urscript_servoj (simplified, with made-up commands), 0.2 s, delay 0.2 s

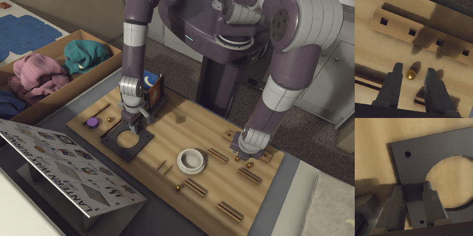R joints -42 75 10 68 0 27 112, 409 129 24, 0 0 -100, 94 34 0, 28. L joints 60 54 24 100 -28 22 -2, 158 440 63, -30 -18 -94, -50 86 0, 34. Torso joints 809. Base. Camera 595 617 720, -39 -50 -78, -83 56 6
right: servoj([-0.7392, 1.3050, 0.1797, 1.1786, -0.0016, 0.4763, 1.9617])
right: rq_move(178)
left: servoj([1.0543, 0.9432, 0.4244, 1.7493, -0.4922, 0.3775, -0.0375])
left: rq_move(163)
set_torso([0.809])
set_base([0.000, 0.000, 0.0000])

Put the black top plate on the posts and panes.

right: servoj([-0.7386, 1.1778, 0.1979, 1.2798, -0.0014, 0.4775, 1.9529])
right: rq_move(209)
left: servoj([1.0555, 0.9421, 0.4256, 1.7504, -0.4944, 0.3758, -0.0365])
set_base([0.000, 0.000, -0.0002])
